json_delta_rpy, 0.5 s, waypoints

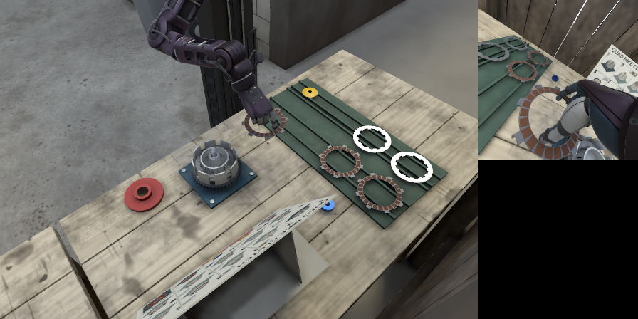R 364 -382 147, 4 15 -99, 95 -31 -1, 43, tips 13 -1 105, 17 75 106, 5 34 54, -8 32 50, -18 32 46. Base. Camera 747 -906 792, -43 46 -78, 77 63 -5

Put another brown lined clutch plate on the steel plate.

{"arm": {"position": {"x": -53.6, "y": -114.9, "z": 7.3}, "rotation": {"roll": -0.5, "pitch": 0.5, "yaw": -5.7}, "grip": 0.88, "thumb": {"thumb_x": -1.0, "thumb_y": -18.4, "thumb_z": -5.7}, "index": {"index_x": 0.6, "index_y": 17.8, "index_z": -4.2}, "middle": {"middle_x": 0.0, "middle_y": 0.1, "middle_z": 0.0}, "ring": {"ring_x": -0.1, "ring_y": 0.1, "ring_z": -0.3}, "little": {"little_x": 0.7, "little_y": 0.7, "little_z": 0.0}}, "base": {"forward": -0.1, "left": 0.2, "turn_left": 0.0}}
